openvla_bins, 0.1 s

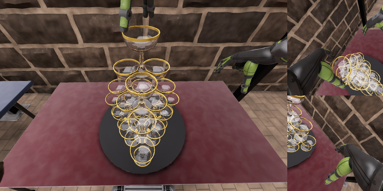R 322 -59 415, 0 67 74, -35 -69 63, 96, tips 15 -12 123, 24 106 124, 6 106 125, -10 41 66, -21 39 60. L -12 -171 244, -1 67 75, -42 68 -61, 96, tips 15 12 123, 24 -105 125, 6 -106 126, -10 -40 65, -22 -40 59. Base. Head 0 48. Camera 546, 0 -67 -74

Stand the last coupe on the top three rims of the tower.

128 128 128 128 128 128 255 128 128 128 128 128 128 128 128 128 128 128 128 128 128 128 113 126 128 128 126 127 255 128 128 128 128 128 128 128 128 128 128 128 128 128 128 128 128 128 128 128 128
